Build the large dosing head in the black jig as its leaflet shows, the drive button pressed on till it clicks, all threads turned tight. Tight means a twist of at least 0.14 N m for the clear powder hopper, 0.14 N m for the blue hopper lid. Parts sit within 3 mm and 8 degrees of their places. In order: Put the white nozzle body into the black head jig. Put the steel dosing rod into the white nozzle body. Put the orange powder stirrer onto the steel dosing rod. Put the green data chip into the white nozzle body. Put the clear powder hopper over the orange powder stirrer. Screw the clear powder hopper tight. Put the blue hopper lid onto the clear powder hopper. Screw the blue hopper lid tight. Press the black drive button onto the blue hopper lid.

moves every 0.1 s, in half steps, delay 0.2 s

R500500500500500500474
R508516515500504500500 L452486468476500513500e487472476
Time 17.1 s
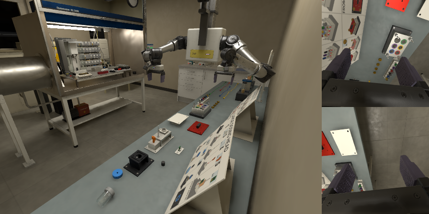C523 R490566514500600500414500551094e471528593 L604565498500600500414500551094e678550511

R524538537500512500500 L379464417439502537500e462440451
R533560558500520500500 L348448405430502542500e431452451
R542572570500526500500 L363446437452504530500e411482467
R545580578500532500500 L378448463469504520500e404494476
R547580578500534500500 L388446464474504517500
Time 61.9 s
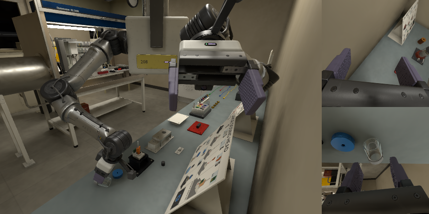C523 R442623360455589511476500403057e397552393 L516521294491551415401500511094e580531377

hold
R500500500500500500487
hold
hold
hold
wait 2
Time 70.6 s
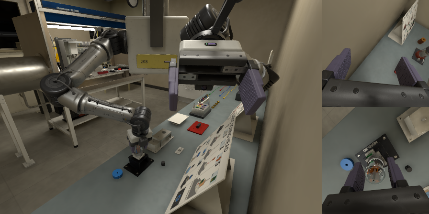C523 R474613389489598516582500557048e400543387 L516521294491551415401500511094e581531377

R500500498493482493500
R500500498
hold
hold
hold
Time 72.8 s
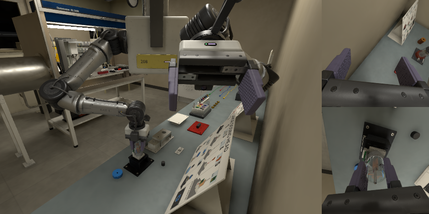C523 R474613388500600500594500465034e394554397 L516521294491551415401500511094e581531377

R500502500500606500500
R500502500500606500500
R500502500500606500500
R500502500500606500500e506534531
R500502500500606500500
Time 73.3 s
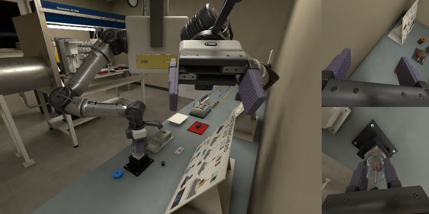C523 R474613388500600500521500402034e394565406 L516521294491551415401500511094e581531377

R500502500500606500500
R500502500500606500500
R500502500500606500500
R500502500500606500500
R500502500500606500500
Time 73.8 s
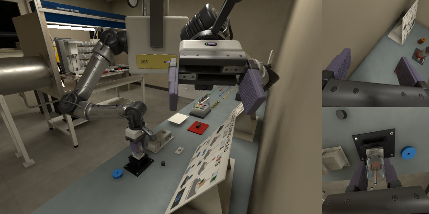C523 R474614388500600500430500429034e398575416 L516521294491551415401500511094e581531377

R500502500500606500500
R500502500500598500500
R500502500500572500500
R500502500500542500500
R500502500500520500500
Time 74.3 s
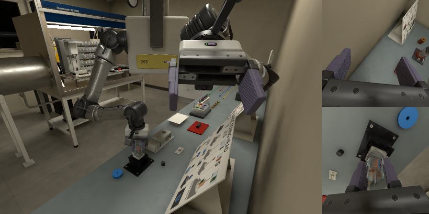C523 R474614388500600500400500509034e404584428 L516521294491551415401500511094e581531377

hold
hold
R502502500500498500514
hold
hold
hold
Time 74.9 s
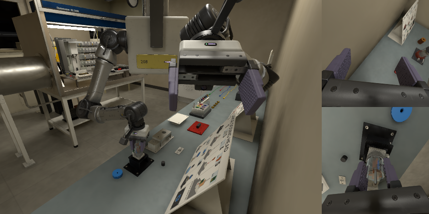C523 R474614388500600500402500519034e406585429 L516521294491551415401500511094e580531377

hold
R500500500
R500500500500486500500
R500498500500444500500e478476469
R500498500500408500500
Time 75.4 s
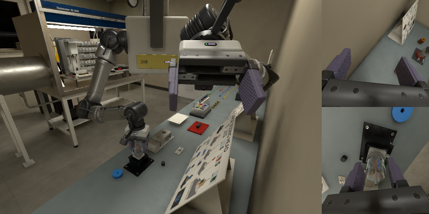C523 R474614388500600500401500517048e405585429 L516521294491551415401500511094e581531377

R498498498500392500500
R500500500500390500500
R500500500500390500500
R500500500502390500500
R500498500502390500500
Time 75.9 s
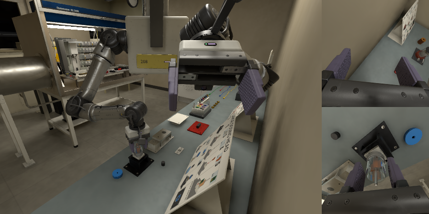C523 R474614388500600500424500435048e398575416 L516521294491551415401500511094e581531377

R500498500500390500500
R500500500500390500500
R500500500502390500500
R500500500502392500500
R498500500500392498500
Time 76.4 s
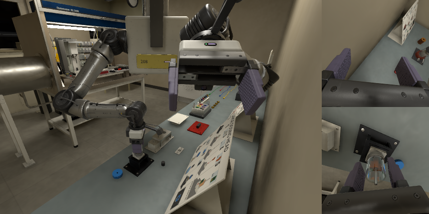C523 R474614388499600500516500401048e395564405 L516521294491551415401500511094e581531377

R500500500500390498500
R500498500500390500500
R502498500500390500500
R500500500502390500500
R500500500502390500500
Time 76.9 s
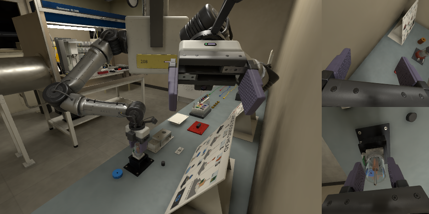C523 R474614388500600500593500462048e394553396 L516521294491551415401500511094e581531377

R500500500500392500500
R500500500500390498500
R500498500500400498500
R500498498500428500500
R500500500500456500500
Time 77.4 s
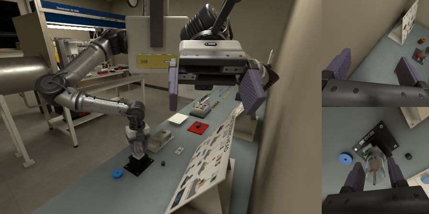C523 R474614388500600500580500560048e396543388 L516521294491551415401500511094e581531377

R500500500500480500500
hold
hold
R500500500500502500460
R500500500500502500460
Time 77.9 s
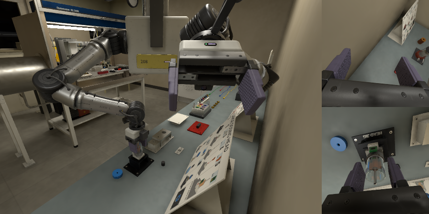C523 R474614388500600500560500580048e397541387 L516521294491551415401500511094e581531377

R500500500500500500460
hold
R500500500500500500460
R500500500500500500490
R500500500500502500490
R500502500500534500490
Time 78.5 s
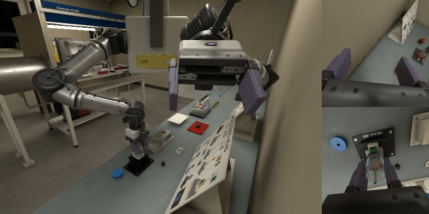C523 R474614388500600500560500580035e397541387 L516521294491551415401500511094e581531377

R500502500500578500500
R500502500500604500500
R500502500500610500500
R500502500500610500500
R500502500500612500500
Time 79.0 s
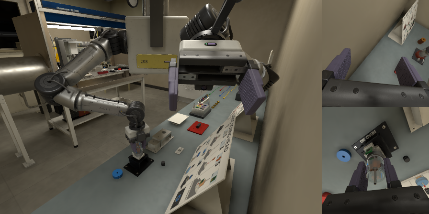C523 R474614388500600500594500533034e395548392 L516521294491551415401500511094e581531377

R500502500500612500500
R500502502500612500500
R502502500500612500500
R502502500500610500500
R502502500500610500500e504536531
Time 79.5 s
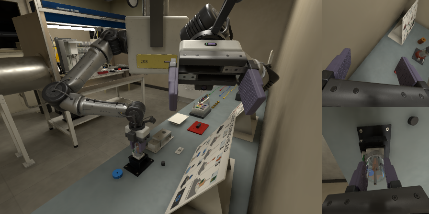C523 R474614388500600500576500435034e394559401 L516521294491551415401500511094e581531377

R502502500500612500500
R502502500500612500500
R502502500500612498500
R502502500500610498500
R502502500500610500500
